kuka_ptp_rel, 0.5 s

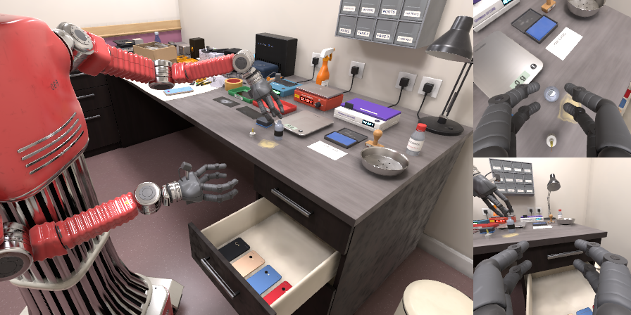R joints 3 -6 -41 93 -69 -12 153, 506 148 351, 86 50 0, 50 -86 0, 72, tips 18 -44 147, 18 44 147, -18 44 147, -18 -43 147. L joints 42 55 -22 84 60 -70 89, 648 492 422, 56 -8 -82, -14 -99 0, 38, tips 18 27 147, 18 -27 147, -18 -27 147, -18 27 147. Torso joints 371. Camera 618 -568 874, -10 85 -52, 99 12 0

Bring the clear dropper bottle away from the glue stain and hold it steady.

R: GRIP(72.3)
L: PTP_REL {A1 3.09, A2 -3.36, A3 -1.59, A4 -5.30, A5 -1.67, A6 0.82, A7 -2.29}
L: GRIP(17.7)
L: SET_thumb({thumb_x 0.0, thumb_y -7.9, thumb_z 0.0})
L: SET_index({index_x 0.0, index_y 8.4, index_z 0.0})
L: SET_middle({middle_x 0.0, middle_y 8.4, middle_z 0.0})
L: SET_ring({ring_x 0.0, ring_y -8.4, ring_z 0.0})
